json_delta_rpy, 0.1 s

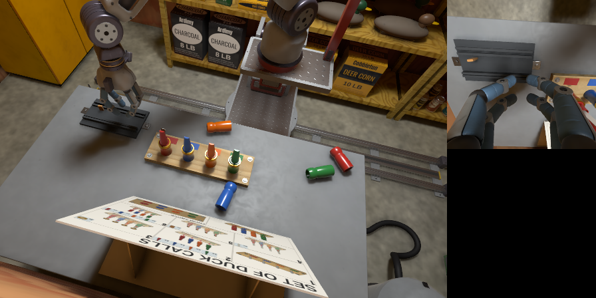R 749 -400 956, 10 1 -99, -8 100 0, 16, tips 18 -16 147, 18 16 147, -18 16 146, -18 -16 146. Camera 1188 -26 1583, -52 -8 -85, -26 96 6

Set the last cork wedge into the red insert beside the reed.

{"arm": {"position": {"x": -2.5, "y": -25.8, "z": -7.9}, "rotation": {"roll": 0.0, "pitch": 0.6, "yaw": 0.7}, "grip": 0.16, "thumb": {"thumb_x": 0.0, "thumb_y": -1.0, "thumb_z": -0.1}}}
